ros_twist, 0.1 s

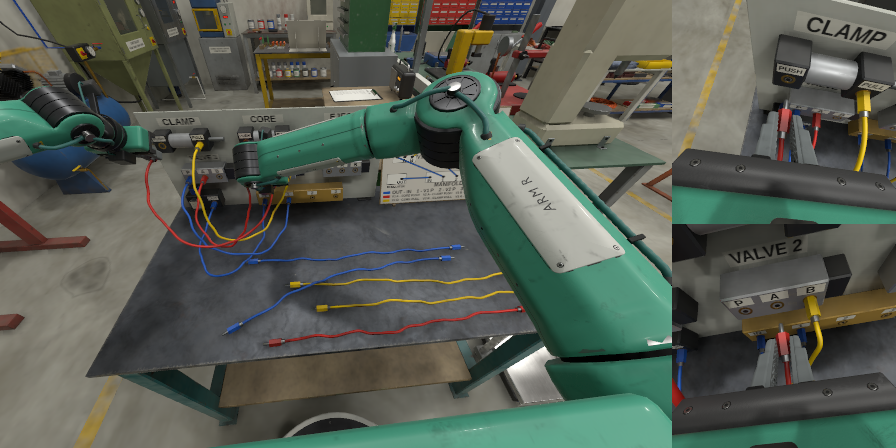R 738 118 959, 71 -2 -71, -1 -100 1, 15. L 739 402 1060, 71 0 -71, 0 -100 0, 15. Base. Head -6 44. Camera 138 -5 1363, 71 -7 -70, -10 -100 0

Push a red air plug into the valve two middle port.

right_twist: {linear: {x: 0.000, y: 0.000, z: 0.000}, angular: {x: 0.00, y: 0.00, z: 0.00}}
right_gripper: {position: 0.000}
left_twist: {linear: {x: 0.007, y: 0.002, z: 0.009}, angular: {x: -0.04, y: -0.06, z: -0.10}}
left_gripper: {position: 0.000}
cmd_vel: {linear: {x: 0.000, y: 0.000}, angular: {z: 0.00}}
head: {pan: 0.00, tilt: 0.00}
